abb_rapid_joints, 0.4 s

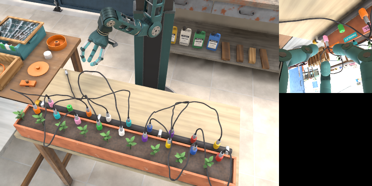R joints 56 -1 130 -25 -113 -54, 271 -325 197, 47 -48 -74, 86 4 51, 30, tips 0 -23 153, 20 12 153, -20 11 152. Torso joints 776. Base. Camera 1105 -78 982, -63 0 -78, 0 100 0
MoveAbsJ [55.7,-0.9,129.8,-24.5,-113.3,-53.7], vmax, fine, tool0;
g_MoveTo 29.5;
Set_thumb [0.0,-23.0,152.6];
Set_index [20.2,11.7,152.6];
Set_middle [-19.8,11.4,152.4];
Set_torso [775.5];
Set_base [0.0,0.0,0.0];

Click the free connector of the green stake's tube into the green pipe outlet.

MoveAbsJ [48.6,11.7,104.0,-55.0,-109.3,-67.0], vmax, fine, tool0;
g_MoveTo 29.3;
Set_thumb [0.0,-23.3,152.0];
Set_index [20.3,11.4,152.7];
Set_middle [-20.8,11.7,152.4];
